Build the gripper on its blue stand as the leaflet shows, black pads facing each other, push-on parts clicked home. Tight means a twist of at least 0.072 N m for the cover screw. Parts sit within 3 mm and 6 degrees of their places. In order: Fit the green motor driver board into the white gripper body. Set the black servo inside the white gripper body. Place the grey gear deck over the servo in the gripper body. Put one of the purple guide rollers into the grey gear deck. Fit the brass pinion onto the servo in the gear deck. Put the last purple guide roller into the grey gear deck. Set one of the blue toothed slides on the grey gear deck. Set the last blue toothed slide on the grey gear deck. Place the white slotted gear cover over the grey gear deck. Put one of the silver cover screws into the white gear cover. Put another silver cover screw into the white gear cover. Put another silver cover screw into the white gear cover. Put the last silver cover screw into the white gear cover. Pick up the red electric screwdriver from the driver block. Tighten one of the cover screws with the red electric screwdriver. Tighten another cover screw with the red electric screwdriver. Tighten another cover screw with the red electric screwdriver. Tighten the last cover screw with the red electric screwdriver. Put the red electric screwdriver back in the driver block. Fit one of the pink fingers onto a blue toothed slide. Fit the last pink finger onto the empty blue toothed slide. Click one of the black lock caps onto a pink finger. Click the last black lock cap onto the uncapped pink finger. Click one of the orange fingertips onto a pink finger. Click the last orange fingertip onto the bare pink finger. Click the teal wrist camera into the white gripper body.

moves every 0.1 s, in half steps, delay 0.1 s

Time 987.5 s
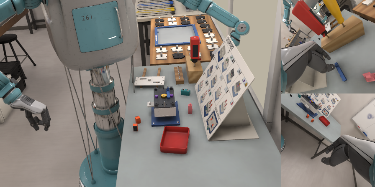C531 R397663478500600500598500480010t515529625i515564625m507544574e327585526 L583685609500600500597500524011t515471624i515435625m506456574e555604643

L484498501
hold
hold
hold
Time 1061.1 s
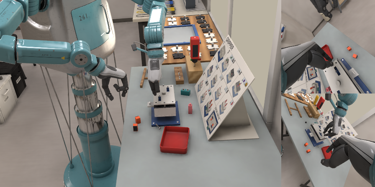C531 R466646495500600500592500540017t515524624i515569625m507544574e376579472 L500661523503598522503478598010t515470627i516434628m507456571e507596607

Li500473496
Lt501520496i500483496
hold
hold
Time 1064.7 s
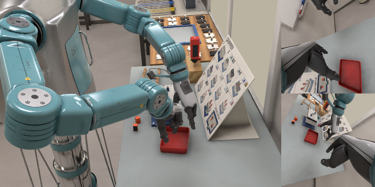C531 R508646434500600500560500580017t515524624i515569625m507544574e442579369 L522663478493598520447480583057t515502625i515403626m507456574e488597553

L477524534503468489500t500491490i500506498
L474526537503468489500t501489484i500508490
L474524539505468488500t501491486i501512482
L476524539505466488500t501489491i501510484
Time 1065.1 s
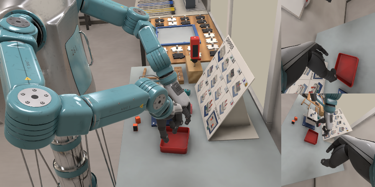C531 R508646434500600500560500580017t515524624i515569625m507544574e442579369 L517668487497598521426484566034t516486610i515418616m507456574e485602563

L476524537507466488500t501489497i501509491
L476526537507466489500t501489499i501510498e488520508
L476526539507466489500t501491500i501512500
L476524539510466491500i501511500
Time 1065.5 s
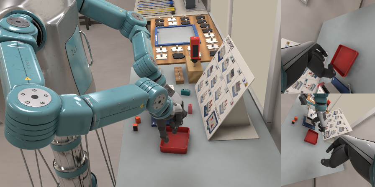C531 R508646434500600500560500580017t515524624i515569625m507544574e442579369 L512674495500597524411489544015t517473606i517431608m507456574e482607565

L476524537510466491500i501505500
L475524535510466491500t500497500i500503500
L478526536512466492500t499505499i500502499m500500499
L478528538512466492500t500503500i500502500m500500501
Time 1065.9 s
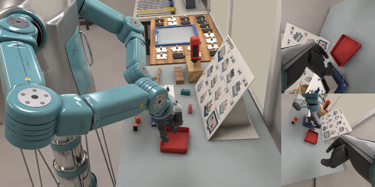C531 R508646434500600500560500580017t515524624i515569625m507544574e442579369 L507679503499595531402493519009t517470607i518437608m507456574e478613564

L478528536512466492500t500499500i500501500
L477528534513466494500t500499500m499500500
L480530531511466495500t500499500m499500500e485518479
L484532528511470496500t500500499i500501500
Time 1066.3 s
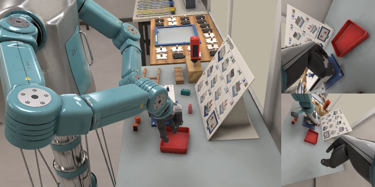C531 R508646434500600500560500580017t515524624i515569625m507544574e442579369 L503685511495592538400498493009t517471606i518438608m506456574e474618561

L489530520510474497500t500499499m500500499
L493528512508478498500t500499500m501500500
L495528506504486499500m500500499
L499528502t500498500i500499500m500500501
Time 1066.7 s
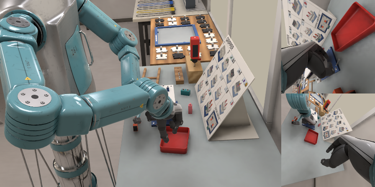C531 R508646434500600500560500580017t515524624i515569625m507544574e442579369 L501691515490590542403500477007t517470606i518439608m506456573e470622557

L500518500502500499500t500498500
hold
hold
L498516501498498501500
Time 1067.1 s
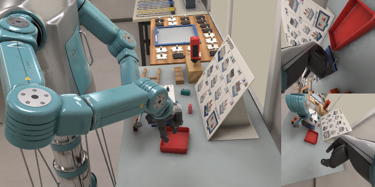C531 R508646434500600500560500580017t515524624i515569625m507544574e442579369 L501693515490590543403500477006t517468606i518438608m506457574e470622555

L497530503498496501500
L497530503500496500500
L498520501
L500512500
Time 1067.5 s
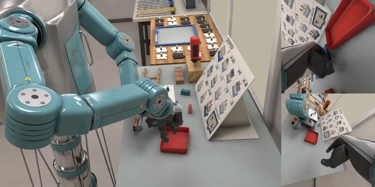C531 R508646434500600500560500580017t515524624i515569625m507544574e442579369 L500699515489590543403500475006t517468606i518438608m506456574e467624553

L502508499
hold
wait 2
L500502500
L500504500
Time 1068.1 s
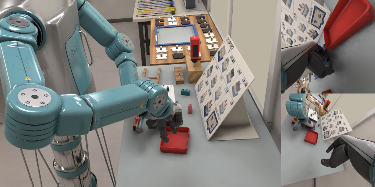C531 R508646434500600500560500580017t515524624i515569625m507544574e442579369 L500700515489590543403500475006t517468606i518438608m506456574e467624553

hold
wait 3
Lt500498500i500503500
Lt500496500i500505500
hold
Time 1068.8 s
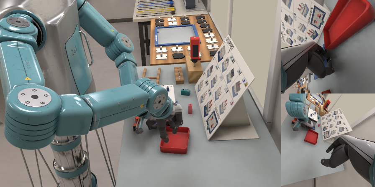C531 R508646434500600500560500580017t515524624i515569625m507544574e442579369 L500700515489590543403500475006t517468606i518438608m506456574e467625553

Lt500497500i500505500
Li500505500
Lt500498500i500505500
Li501505500
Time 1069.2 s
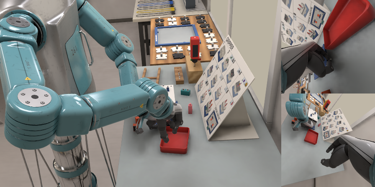C531 R508646434500600500560500580017t515524624i515569625m507544574e442579369 L500701515489590543403500475000t517463606i519445608m506457574e467625553

Lt500498500
Lt501500500
Lt500500499i500502498m500500499
Lt500498498i500503497m500500497
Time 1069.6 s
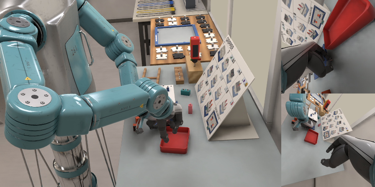C531 R508646434500600500560500580017t515524624i515569625m507544574e442579369 L500700515489590543403500475000t518463607i519448609m506457574e467625553

Lt500497498i500504498
Li500503499m500500497
Lt500498500i500502500m500500497
Lm500500497
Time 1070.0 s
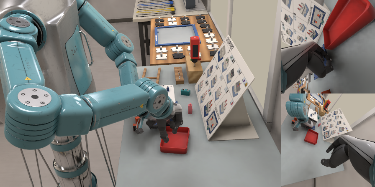C531 R508646434500600500560500580017t515524624i515569625m507544574e442579369 L500700515489590543403500475000t517463606i519449608m506456571e467625553

hold
L500496500t501498499
L500490500
L500488500
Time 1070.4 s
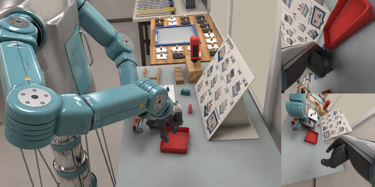C531 R508646434500600500560500580017t515524624i515569625m507544574e442579369 L500700515489590542403500475000t517463606i519449608m506456568e467624553

L500488500
L500486500
L502486499
hold
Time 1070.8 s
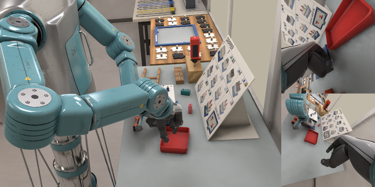C531 R508646434500600500560500580017t515524624i515569625m507544574e442579369 L500697515489590542403500475000t518463606i519449608m506456568e468624554

L500498500
hold
hold
L500478500
L500456500e517484516
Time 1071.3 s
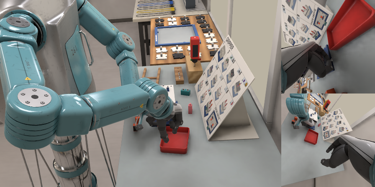C531 R508646434500600500560500580017t515524624i515569625m507544574e442579369 L500696515489590543403500475000t518463606i519449608m506456568e469623555

L501448496496502501500e522480523
L499448490490506501500e518482526
L499448482482510503500
L499448477475514506500t500497498i501503498m500500499
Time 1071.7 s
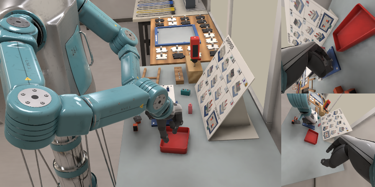C531 R508646434500600500560500580017t515524624i515569625m507544574e442579369 L500685513490592538402498478000t518463606i519449608m506456568e473619561

L500450479471514507500t500496498
L500452485469514508500m500499498
L499456496469516508500i500504498m500499498
L500458506469514508500i500503498
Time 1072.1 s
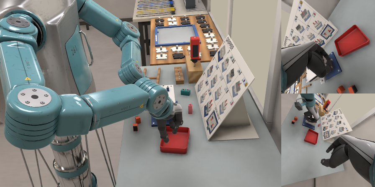C531 R508646434500600500560499580017t515524624i515569625m507544574e442579369 L500674508488598518401490490000t518462606i520449608m506456567e474616572

L500464515469514508500m500500499
L501468518469514508500i501504498m500500499e488476577
L500472519468512510500i501503498e483474574
L502476520468510512500i501504498
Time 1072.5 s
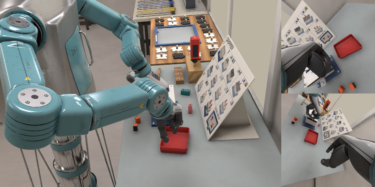C531 R508646434500600500560500580017t515524624i515569625m507544574e442579369 L500667511483599497401483504000t518462606i519449608m506455565e472611588

L500480521470510511500
L502480520470512511500t500497499i500503498
L501482518470510511500t500498499i500502498m500500501
L503484516472508511500m500501502
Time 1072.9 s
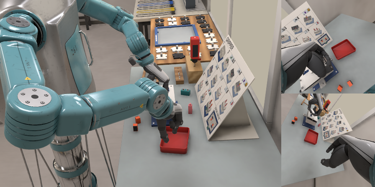C531 R508646434500600500560499580017t515524624i515569625m507544574e442579369 L500662514473594477404477517000t517462606i519449608m506455565e466607601

L502486512478506509500
L502488508481506508500m500500502
L501492504485504507500
L501494502491502505500
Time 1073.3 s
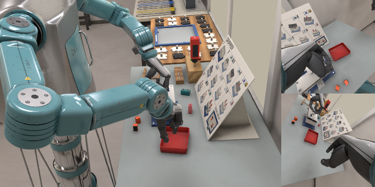C531 R508646434500600500560500580017t515524624i515569625m507544574e442579369 L500659516466587464407474525000t517462606i519449608m507456567e463604606

L499498502495502504500
hold
hold
hold
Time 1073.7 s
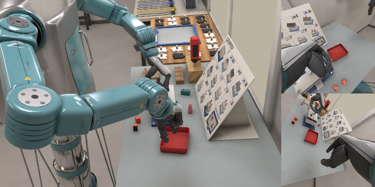C531 R508646434500600500560500580017t515524624i515569625m507544574e442579369 L500658516464585462408473527000t517462606i519449608m507456568e463604607

B503502505
B513506518
B526511535
B536516550
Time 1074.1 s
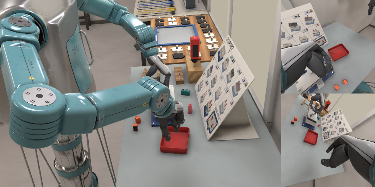C531 R513646439501600500557499582017t515524624i515569625m507544574e455579373 L502658520466585461407473523000t517462606i519449608m507456568e462604612

B542519558
B542519559
B537517552
B527512538
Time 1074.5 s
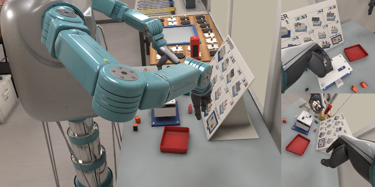C531 R538646463500600500543500590017t515524624i515569625m507544574e485579387 L514658542472585455404473509000t517462606i519449608m507456568e460604625

B514506519
hold
hold
hold
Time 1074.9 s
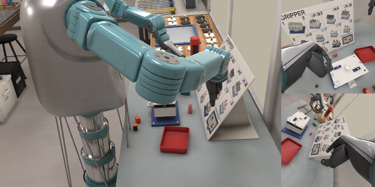C531 R548646476500600500537500593017t515524624i515569625m507544574e501579396 L518658553475585453404473502000t517462606i519449608m507456568e459604631

hold
hold
hold
hold
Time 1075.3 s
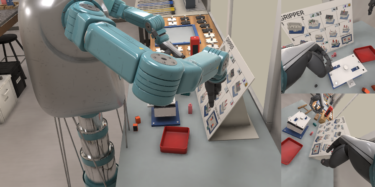C531 R547646476500600500537500593017t515524624i515569625m507544574e501579396 L518658553475585454404473502000t517462606i519449608m507456568e459604631

hold
hold
L498498499494504500500
L497494497489508499500
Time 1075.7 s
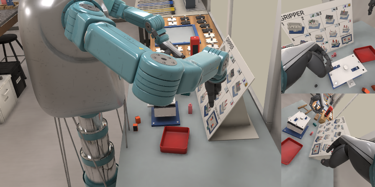C531 R547646476500600500537500593017t515524624i515569625m507544574e501579396 L518658553475585453404473503000t517462606i519449608m507456568e458604632

L496492495483510499500
L496492495479512500500
L494490495475514501500
L494488494475516501500
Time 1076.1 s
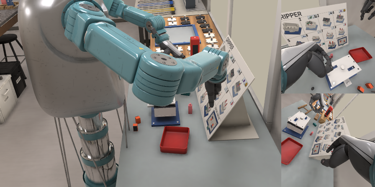C531 R547646476500600500537500593017t515524624i515569625m507544574e501579396 L517656552470578445405473514000t517462606i519449608m507456568e456603633

L496490493473516502500
L496490493474516504500
L496490493476514505500
L496490493478514505500
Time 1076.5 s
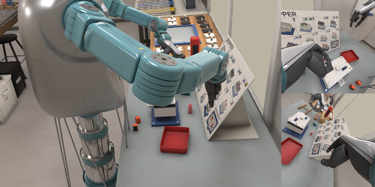C531 R547646476500600500537500593017t515524624i515569625m507544574e501579396 L515653550461566435408475530000t517462606i519449608m507456568e456604633

L496492493481512506500
L496494495485510505500
L497496497489508504500
L499496496490506503500
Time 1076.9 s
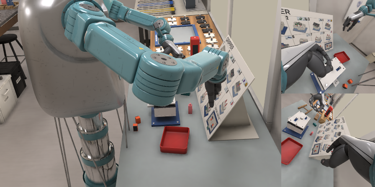C531 R547646476500600500537500593017t515524624i515569625m507544574e501579396 L514652548454556431411476540000t517462606i519449608m507456568e456606631

hold
hold
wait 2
R500502500 L498502501
R500510500e494530500 L500512500e491532490
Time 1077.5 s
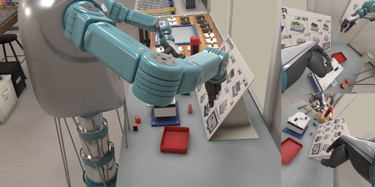C531 R547646476500600500537500593017t515524624i515569625m507544574e501579396 L514651548452553430413477543000t517462606i519449608m507456568e456607630

R500526500e489562499 L500526500e481568479
R498536501e487576500 L500534500e479584473
R500528500e487570500 L500528500e482572474
R500514500e488552502 L500514500e487552477
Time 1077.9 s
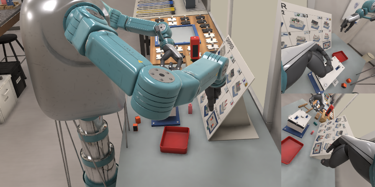C531 R547651476500600500537500593017t515524624i515569625m507544574e499590396 L514656548452553430413477543000t517462606i519449608m507456568e453619627

Re492526502 Le493526483
hold
R500500500
hold
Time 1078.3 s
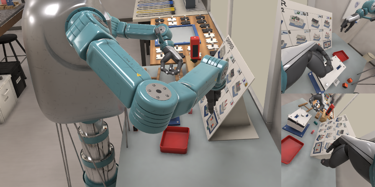C531 R547653476500600500537499593017t515524624i515569625m507544574e497597396 L514657548452553430413477543000t517462606i519449608m507456568e451625624

hold
B500500492
B500500477
B500500460
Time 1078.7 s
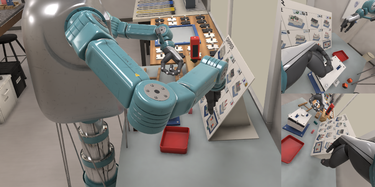C531 R546653472500600500540500592017t515524624i515569625m507544574e494597394 L515658546450553432414477545000t517462606i519449608m507456568e455625623

B500500447
B501500441
B501501442
B501501451
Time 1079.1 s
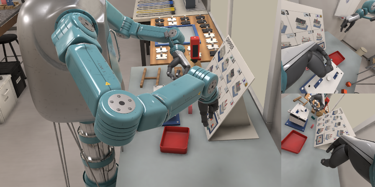C531 R538653453501600500555499584017t515524624i515569625m507544574e473596386 L520658531439553441423477560000t517462606i519449608m507456568e473625618

B500500466
B500500484
hold
hold
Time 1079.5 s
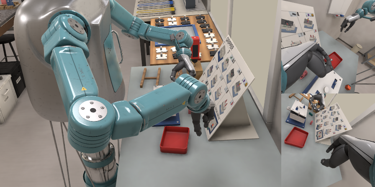C531 R534653447501600500560499580017t515524624i515569625m507544574e464596383 L521658526435553446427477564000t517462606i519449608m507456568e480625615

hold
hold
L497504497494504502500
L497508497489506504500
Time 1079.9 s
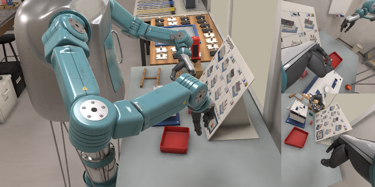C531 R534653447500600500560500580017t515524624i515569625m507544574e465597384 L521658526434552445428478565000t517462606i519449608m507456568e480626615

L494512494482510503500
L493514492478512505500
L490516488475516508500
L490518488474518510500
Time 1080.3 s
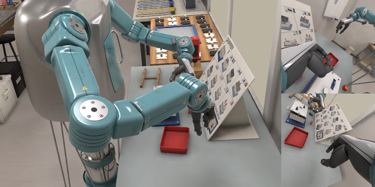C531 R534653447500600500560500580017t515524624i515569625m507544574e465597384 L519660524427540444435485574000t517462606i519449608m507456568e480630609

L490518488474518512500
L492518488476518511500t501497498
L493518490478518511500t501496498m500500499
L496520493480516510500i501503499
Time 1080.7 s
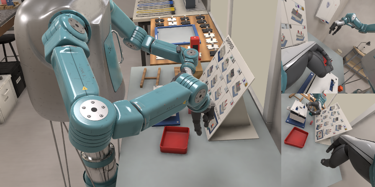C531 R534653447500600500560500580017t515524624i515569625m507544574e465597384 L516664522417523449446494584000t518462606i519448608m507456567e483634598

L498522494484512509500m500500498
L499524496488510508500m500500498
L499526498i500504498
L500526500498502501500
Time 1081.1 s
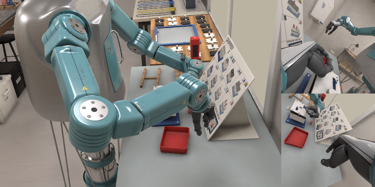C531 R534653447500600500560500580017t515524624i515569625m507544574e465597384 L516668521413514453453500588000t518462606i520449608m507456565e488634589

L500516500i500503498
L500506500t500498499i500502499m500500501
Lm500500502
hold
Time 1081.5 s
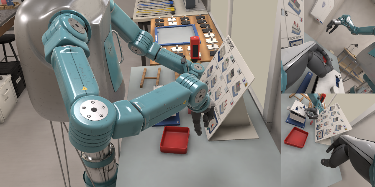C531 R534653447500600500560500580017t515524624i515569625m507544574e465597384 L516670521413514453453500588000t518462606i519449608m507456566e488634587

Lm500500502
L500502500493500511500
L500506500484500524500
L500506500483500526500
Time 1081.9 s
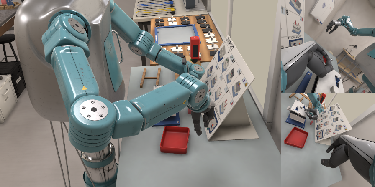C531 R534653447500600500560500580017t515524624i515569625m507544574e465597384 L516671521412504453453501588000t518462606i519449608m507456568e490634582

L502504499486500521500
L498500499490500516500t500497498e545466430
L496496499494500508500i501503498m500500499e526476456
Li500502499
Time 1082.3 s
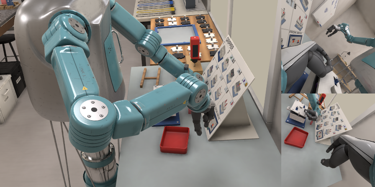C531 R534653447500600500560500580017t515524624i515569625m507544574e465596384 L516670521413490452452502588000t518462606i519449608m507456567e498628569

hold
Lm500500501
hold
hold
L501506498505496503500e469528541
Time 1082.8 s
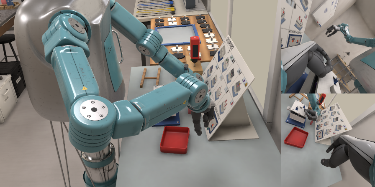C531 R534653447500600500560500580017t515524624i515569625m507544574e465596384 L516670521412490453452502588000t517462606i519449608m507456568e498628569

L501506498508492506500
L498502501511490507500
L499500498506492505500
Li501503498
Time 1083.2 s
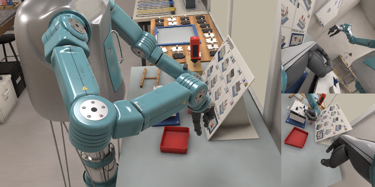C531 R534653447500600500560500580017t515524624i515569625m507544574e465597384 L516671521415490449449496586000t517462606i519449608m507456568e491634579

L499502498500498500500t500498499i500502499
hold
hold
L501500502
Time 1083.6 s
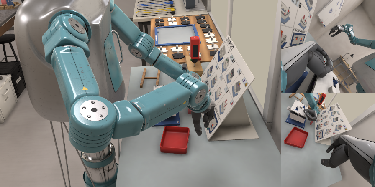C531 R534653447500600500560500580017t515524624i515569625m507544574e465597384 L516671520416490447447495585000t517462606i519449608m507456568e489635580

L501502502
hold
hold
L498502501
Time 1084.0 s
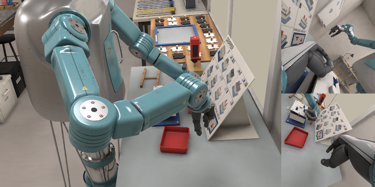C531 R534653447500600500560500580017t515524624i515569625m507544574e465597384 L516671521416490447447495585000t517462606i519449608m507456568e489635580

L498504501t501497499
Li501503498
L500504500t500497498m500500499
L500506500t500496498i501504498m500500498
